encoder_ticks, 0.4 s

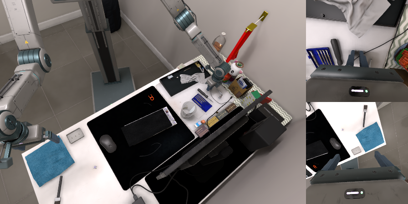R joints 48 0 68 0 -116 0, 725 -239 1084, 0 0 -100, 0 -100 0, 110. L joints 18 39 42 40 -70 -11, 469 680 770, 0 0 -100, -32 95 0, 14. Torso joints 916. Camera 952 102 1720, -43 16 -89, 23 97 6
2594,2048,2819,2048,733,2048,110,2248,2497,2526,2504,1255,1918,14,916

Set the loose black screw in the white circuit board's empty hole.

2594,2048,2819,2048,733,2048,110,2251,2495,2520,2503,1258,1915,11,916
